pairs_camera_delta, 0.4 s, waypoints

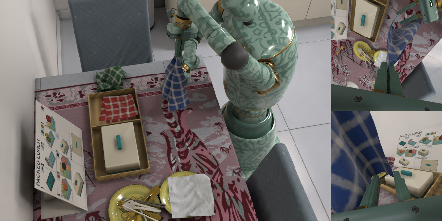R 3 -94 1865, -54 67 -51, -84 -42 34, 27. L 49 -224 1642, -14 84 53, 92 -9 39, 2. Base. Camera 1629, -1 -61 -79

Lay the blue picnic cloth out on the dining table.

R: position x=-2 y=-10 z=+7 grip=+19 | L: position x=+0 y=+0 z=+0 rotation rx=+0.0 ry=-0.1 rz=-0.1 grip=-2 | base forward=+0 left=+0 turn_left=+0.0
